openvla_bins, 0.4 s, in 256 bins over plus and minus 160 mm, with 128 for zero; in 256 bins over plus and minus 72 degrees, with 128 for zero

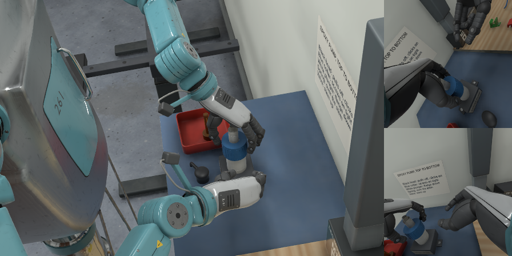R 98 88 988, 19 -21 96, 98 2 -19, 16, tips 16 25 125, 15 68 125, 6 44 74. L 89 33 1104, 12 68 72, -93 -17 32, 58, tips 15 -10 124, 21 -83 126, 4 -83 125. Camera 955, -13 -68 -72

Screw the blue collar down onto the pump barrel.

128 128 128 128 128 128 43 128 128 128 128 128 128 128 128 128 128 128 128 128 128 128 147 128 126 128 128 130 128 128 131 128
